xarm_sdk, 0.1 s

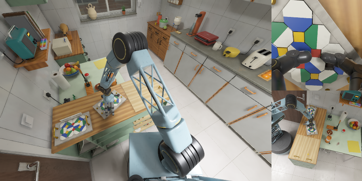R 534 431 34, 0 1 -100, -100 -2 0, 20, tips 0 -23 158, 30 122 159, 0 20 160, -30 123 158. Base. Camera 15 201 908, 62 -3 -79, -4 -100 0
arm.set_servo_cartesian([534.4, 430.7, 34.0, -179.8, 0.4, -88.7])
arm.set_gripper_position(109)
arm.move_thumb(0.0, -22.8, 158.1)
arm.move_index(30.3, 122.1, 159.0)
arm.move_middle(0.0, 20.1, 160.2)
arm.move_ring(-30.3, 122.9, 158.4)
base.move(0.0, 0.0, 0.0)

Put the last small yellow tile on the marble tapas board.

arm.set_servo_cartesian([534.4, 430.7, 33.9, -179.8, 0.4, -88.7])
arm.set_gripper_position(112)
arm.move_thumb(0.0, -22.5, 158.2)
arm.move_index(30.3, 124.4, 157.5)
arm.move_middle(0.0, 20.6, 159.9)
arm.move_ring(-30.3, 123.7, 157.8)
